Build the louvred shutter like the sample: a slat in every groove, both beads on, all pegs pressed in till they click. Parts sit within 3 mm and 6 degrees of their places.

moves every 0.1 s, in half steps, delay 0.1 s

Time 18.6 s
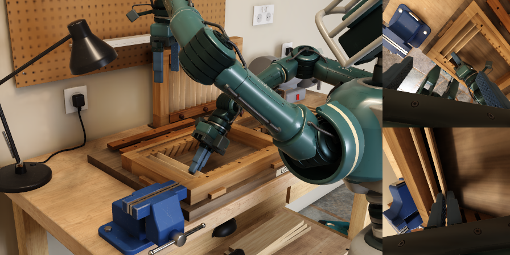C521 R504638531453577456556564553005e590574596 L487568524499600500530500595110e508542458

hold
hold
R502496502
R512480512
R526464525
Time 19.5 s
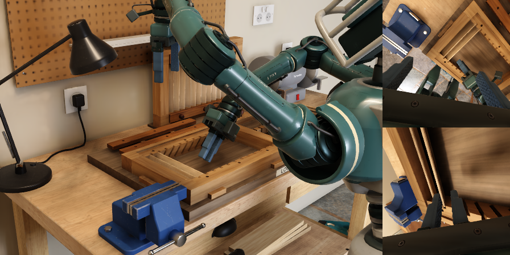C521 R513629540455579459557561555017e599567603 L487568524499600500530500595110e508542458

R586498568515500484500e565472536
R585498570515500482500e566474532
R586498568513500482500e566476528
R586498568515500484500e569478524
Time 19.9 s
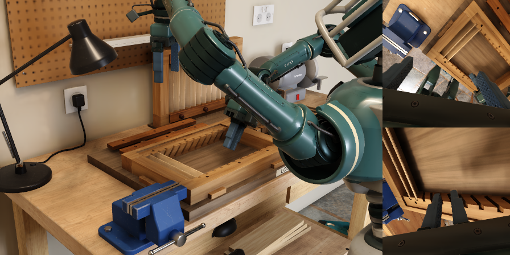C521 R532628555464588468564548560017e614560611 L487568524499600500530500595110e508542458

R585498570515500484500e569482522
R585496570515500482500e570484518
R587498570515500482500e569486514
R585498570515500484500e571490512
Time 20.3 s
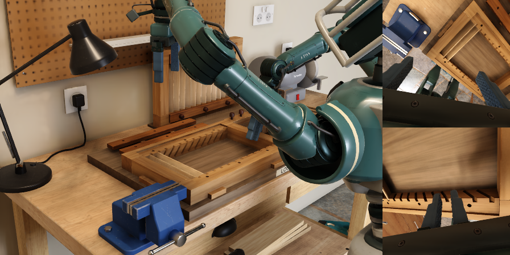C521 R551627570474594478569534564017e629555616 L487568524499600500530500595110e508542458

R585496570515500484500e571494510
R585496570515498482500e572494506
R585496570515500482500e570498504
R587496570515500482500e573504503
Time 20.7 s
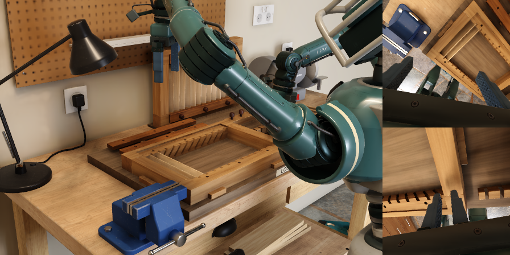C521 R569626585485598488572519567017e646554618 L487568524499600500530500595110e508542458

R587496570515500484500e573506499
R580500565513500484500e565510499
R557524546510500488500e538516503
R532548528e514530511
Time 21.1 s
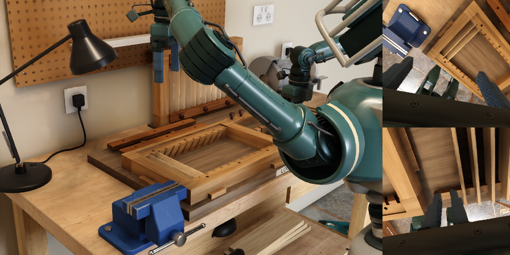C521 R588625600497600498573504568017e661555618 L487568524499600500530500595110e508542458

R512548512503500496500e501536516
R504536503
R500520500
hold
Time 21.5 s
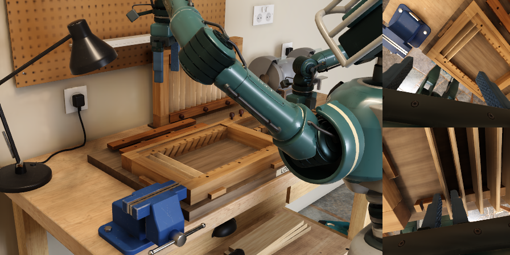C521 R592634603500600501573499568017e663562621 L487568524499600500530500595110e508542458

hold
hold
R500500500500500500483
hold
hold
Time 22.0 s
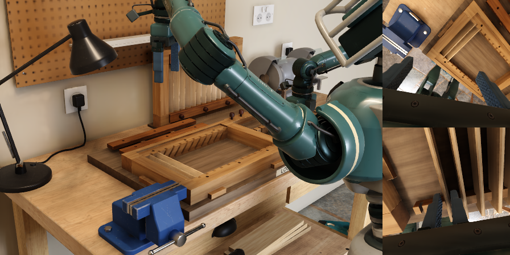C521 R592635603500600501573499568011e663562621 L487568524499600500530500595110e508542458

hold
hold
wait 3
R500472500
R496442497
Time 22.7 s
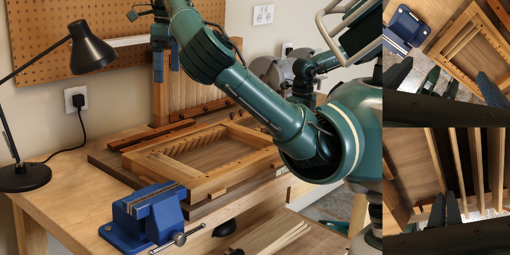C521 R592635603500600501573499568005e663562621 L487568524499600500530500595110e508542458

R482430487497500504500
R462434471494500509500
R438460451489500514500e461474493
R418490435485500518500e440480498
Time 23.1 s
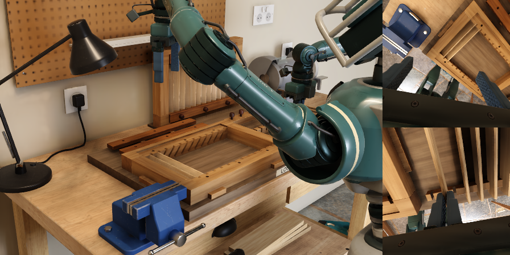C521 R588622600497600499573503568005e662557619 L487568524499600500530500595110e508542458

R409504429484502520500
R407504427484502522500
R407504427484500522500e430502496
R407504427484500522500e428502492
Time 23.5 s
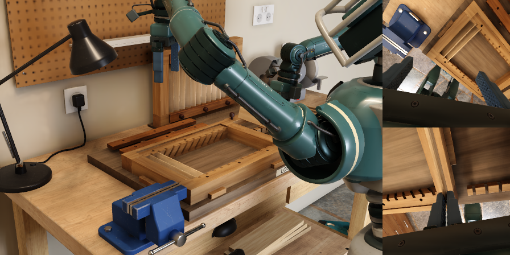C521 R569621585483598488572521566005e647555619 L487568524499600500530500595110e508542458

R407504429484502522500e428506492
R407502429484502522500e429510490
R409502429484500522500e429512486
R409502429484500522500e428514481
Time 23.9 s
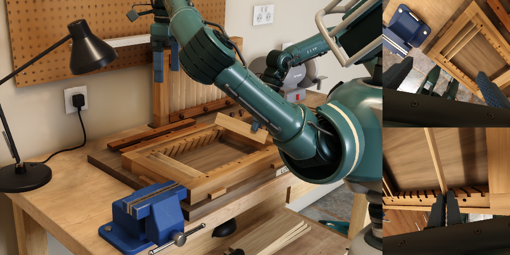C521 R548621569468592477568539562005e631556617 L487568524499600500530500595110e508542458

R407502429484502522500e429516477
R409504429484502522500e430520473
R414510432484500520500e430522470
R421516440487500516500
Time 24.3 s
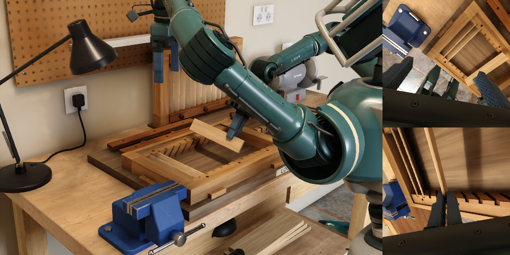C521 R528622553455583467561556557005e615559611 L487568524499600500530500595110e508542458

R440528457492502511500
R462532473
R482522487
hold
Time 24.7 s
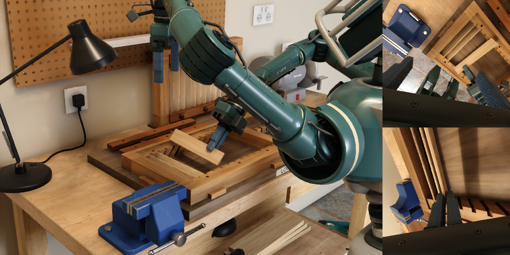C521 R515627543449577462556564552005e603564605 L487568524499600500530500595110e508542458

hold
hold
hold
R494508497
R491514492500498502500
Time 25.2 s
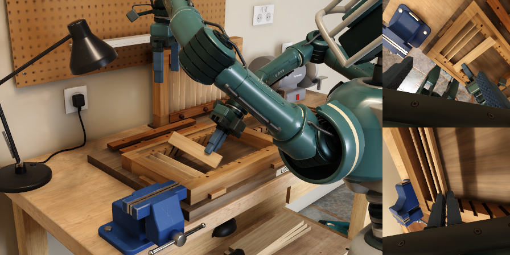C521 R515628542448577462556564552005e602564605 L487568524499600500530500595110e508542458

R494514489
R499508492
R503504494500500498500
R503502496498498498500
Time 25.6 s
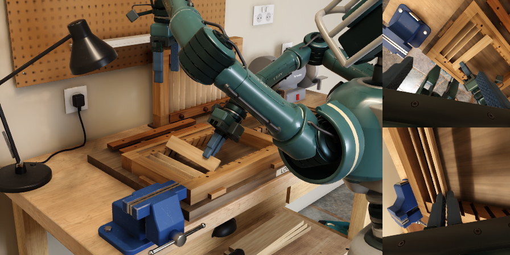C521 R513631540448576461555565553005e600565604 L487568524499600500530500595110e508542458

R498504498495494495500
R497508495493492493500
R490518490
R480530484
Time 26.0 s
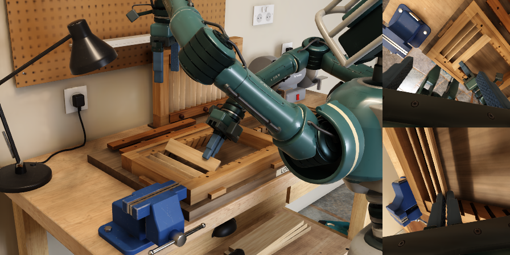C521 R513631540452577457556564553005e600570605 L487568524499600500530500595110e508542458

R480530484
R484522487
R491512494
hold
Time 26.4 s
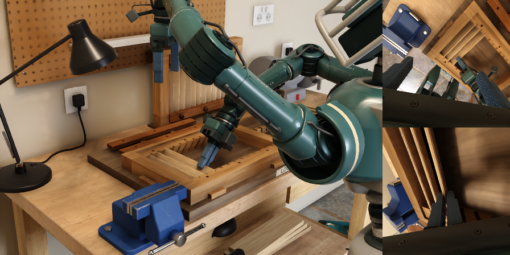C521 R509637537453577456556564553005e595574602 L487568524499600500530500595110e508542458

hold
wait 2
R500500500500500500512
hold
hold
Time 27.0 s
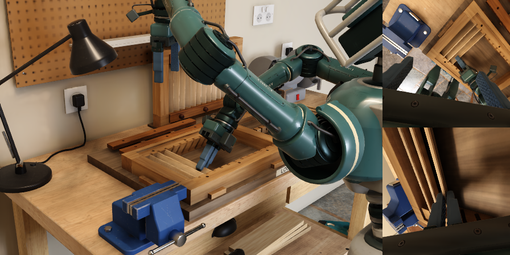C521 R509638536453577457556564553005e595575602 L487568524499600500530500595110e508542458

hold
R502496502
R512480512
R526464525
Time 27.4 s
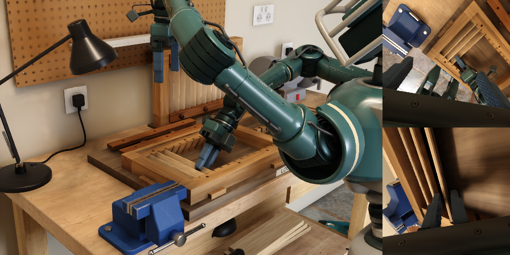C521 R509637536453577457556564553017e595575602 L487568524499600500530500595110e508542458

R546460540505500497500
R564466554508500491500e557458534
R576480562510500488500
R584492565513500486500
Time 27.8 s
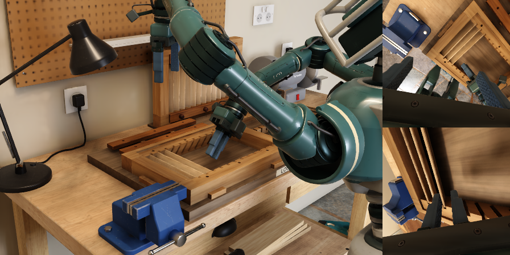C521 R518630545455579459558561554017e604568608 L487568524499600500530500595110e508542458

R586498568515500484500
R585498570515500484500
R585498570515500482500e571478523
R586498568515500482500e570478518
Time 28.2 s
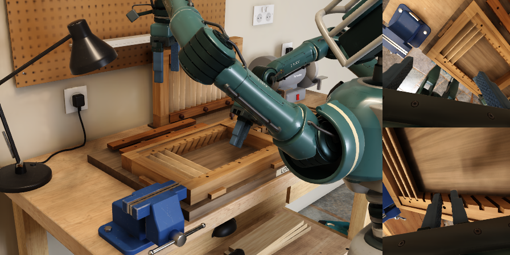C521 R537628560463587468564549560017e620562616 L487568524499600500530500595110e508542458

R586496568513500482500e572484517
R585496570513498484500e573486513
R586498568515498484500
R586498568515500482500
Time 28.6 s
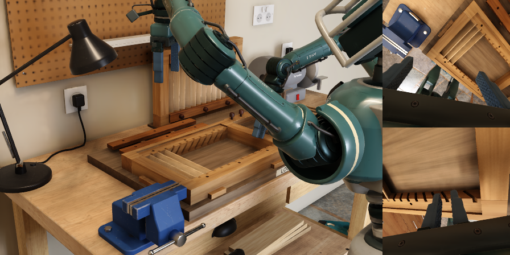C521 R556627575474594477568534564017e636559619 L487568524499600500530500595110e508542458

R585496570515500482500
R585496572515500482500
R585496570515500484500e572498496
R585496570515500484500
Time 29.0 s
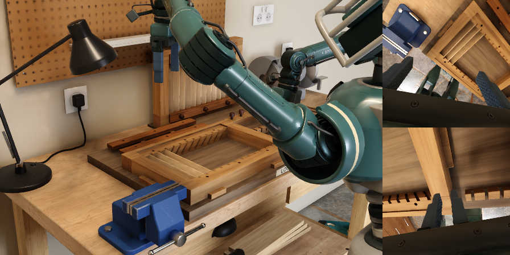C521 R574626590486598488572519567017e653559621 L487568524499600500530500595110e508542458

R585496570515500482500
R582500567513500484500
R557524546510500490500
R530548526507500493500e514516502
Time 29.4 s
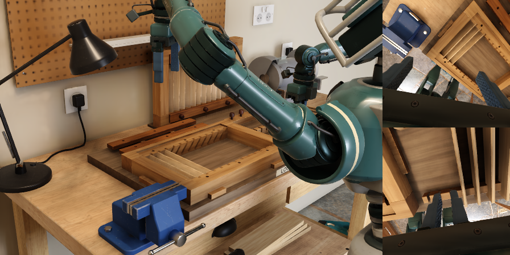C521 R593625605497600498573504568017e669562620 L487568524499600500530500595110e508542458

R512550510e497510504
R504536503
R502518500
hold
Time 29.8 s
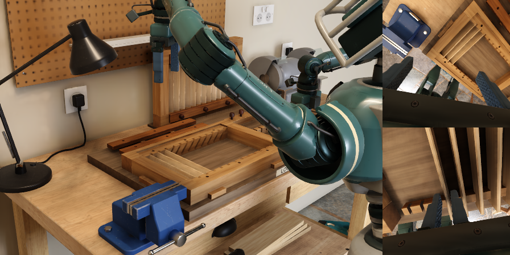C521 R597635608500600501573499568017e670565620 L487568524499600500530500595110e508542458

hold
hold
R500500500500500500483
hold
hold
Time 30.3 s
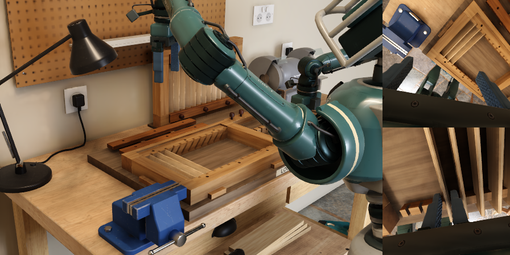C521 R597635608500600502573499568012e670565621 L487568524499600500530500595110e508542458

hold
hold
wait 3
R500472500
R496444497
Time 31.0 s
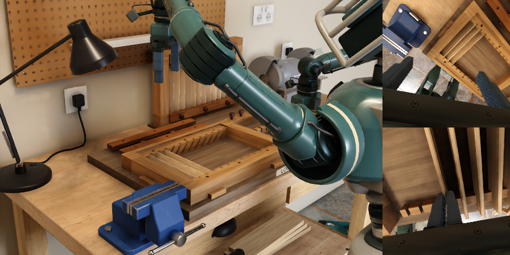C521 R597635608500600502573499568005e670565621 L487568524499600500530500595110e508542458

R482430487497500504500
R462434471494500509500e481466491
R438460451490500512500
R418490437485500518500
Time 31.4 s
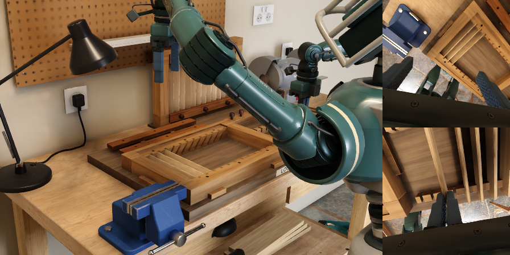C521 R593622605496600499573503568005e669560619 L487568524499600500530500595110e508542458

R409504429484502520500e434490507
R407504429484502522500e431490502
R407504427484500522500e431494500
R407504427484500522500e429500500
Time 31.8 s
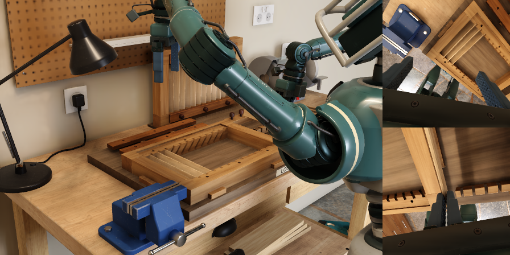C521 R574621590483598489572520566005e654556620 L487568524499600500530500595110e508542458

R407502427484502522500e429502498
R409502427482502521500e428506494
R407504429482502521500e429506490
R407502429484500524500
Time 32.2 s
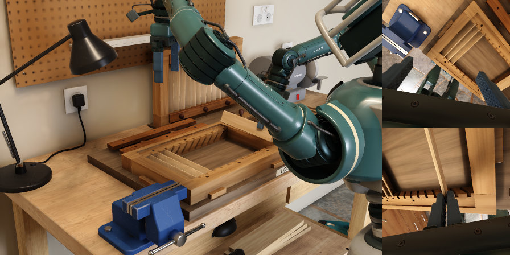C521 R554621574468592477568539562005e638556619 L487568524499600500530500595110e508542458

R409502429484500524500
R409504429484502522500
R414510434487502518500e426514473
R423518440489500516500e430514470
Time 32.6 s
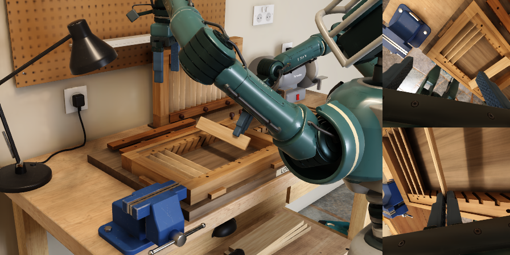C521 R533622558454582466560556556005e621559615 L487568524499600500530500595110e508542458

R441528455494500511500
R462532473497500506500
R482522489
hold
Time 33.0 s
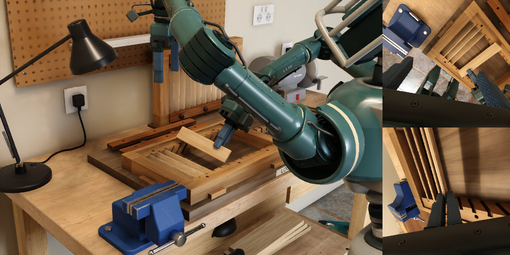C521 R520627548448577462556564553005e609563609 L487568524499600500530500595110e508542458

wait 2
R500500500
hold
R497508495
R493514491
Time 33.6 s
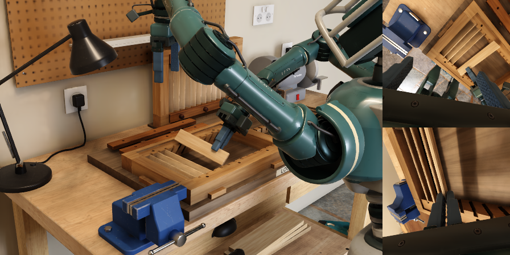C521 R520628547448576462556564553005e608563609 L487568524499600500530500595110e508542458

R493514491
R499508492
R501504494500498498500
R503502496499498496500
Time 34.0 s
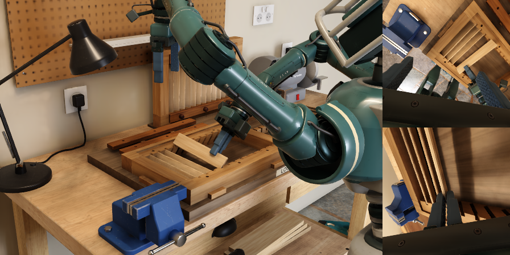C521 R519631545448576462556564553005e606564608 L487568524499600500530500595110e508542458

R501502496497496495500
R497506495495492495500
R488520490
R480530484
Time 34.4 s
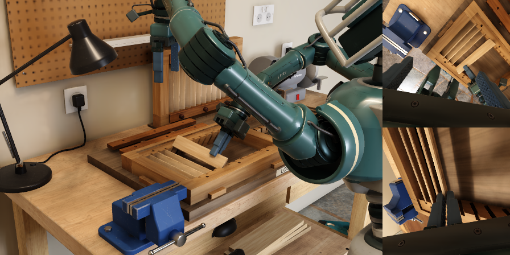C521 R518631545452577459556563553005e605568609 L487568524499600500530500595110e508542458

R480530484
R486522487500500500500
R493512493
R496504497
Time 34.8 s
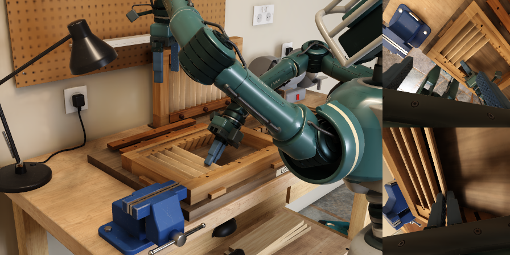C521 R514637542453577457556564553005e600572606 L487568524499600500530500595110e508542458

hold
hold
R500500500500500500512
hold
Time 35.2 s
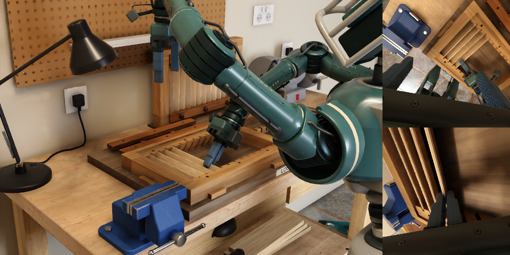C521 R514638541453577457556564553005e599573606 L487568524499600500530500595110e508542458

hold
hold
R507488507
R519470518
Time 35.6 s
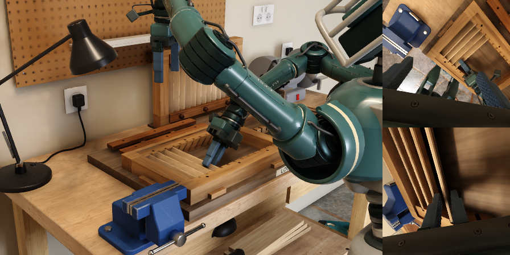C521 R514638541453577457556564553017e599573606 L487568524499600500530500595110e508542458

R537460533502500498500
R555462546505500495500e556466530
R569474557508500489500e566464532
R580488565513500486500
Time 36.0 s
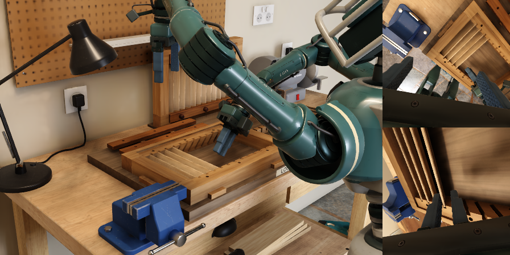C521 R524629550455579459558561555017e608568611 L487568524499600500530500595110e508542458

R584496567515500484500
R586498568513500484500
R586498568513500484500
R586496568515500484500e573482515
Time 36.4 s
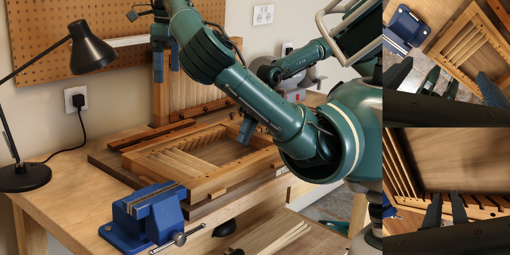C521 R542628565464588468564548560017e624563618 L487568524499600500530500595110e508542458

R584496567515500482500e571482510
R586498568515498482500e572490508
R585498570513498482500e574494507
R585496570513500484500e575494503
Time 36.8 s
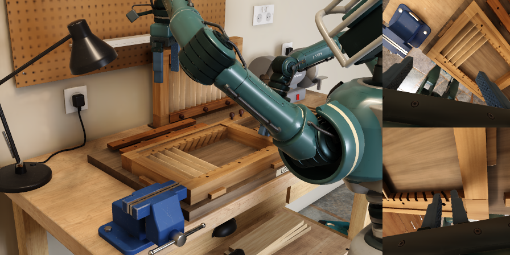C521 R561627580475594478568533565017e641560621 L487568524499600500530500595110e508542458

R585496570515500484500
R585496570515500482500
R585498570515500482500
R583496569515500484500e568508492
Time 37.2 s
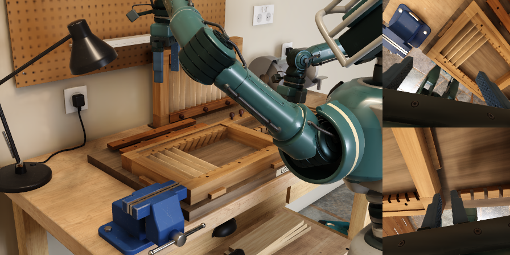C521 R580626595486598488572518567017e658560621 L487568524499600500530500595110e508542458

R585496570515500484500e567510489
R585496570515500482500e567516489
R569512559513500486500
R542538536508500491500
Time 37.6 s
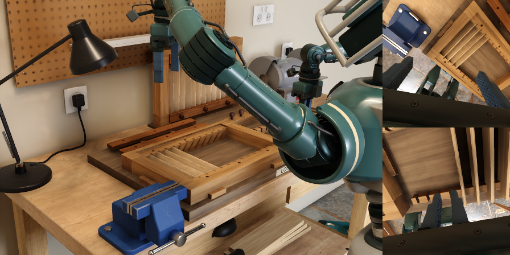C521 R598625609497600498573503568017e673563619 L487568524499600500530500595110e508542458

R519550518e509532508
R507542507503500496500e498528510
R502526502
R500512500
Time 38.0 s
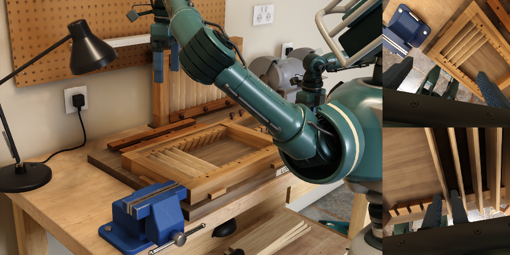C521 R602634613501600501573499568017e677570620 L487568524499600500530500595110e508542458

hold
hold
hold
R500498500500500500483
hold
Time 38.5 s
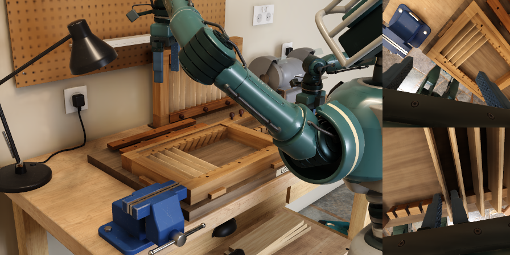C521 R602635613501600501573499568017e677570620 L487568524499600500530500595110e508542458

hold
hold
hold
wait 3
R500472500
